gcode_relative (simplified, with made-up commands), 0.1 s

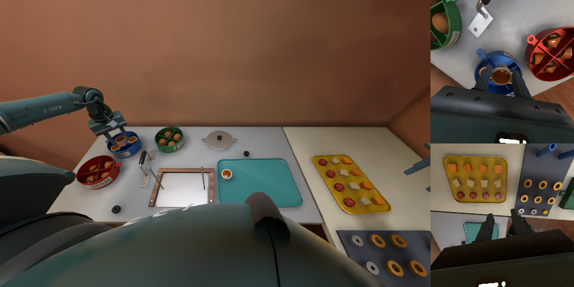R 406 -432 236, 0 0 -100, -84 -55 0, 37. L 404 535 101, 0 0 -100, -81 59 0, 42. Base. Head 16 49. Camera 105 21 562, 63 18 -75, 27 -96 0

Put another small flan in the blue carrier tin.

T2 G91 G1 X0.0 Y0.2 Z-9.3 A0.0 B0.0 C0.0 S41.7
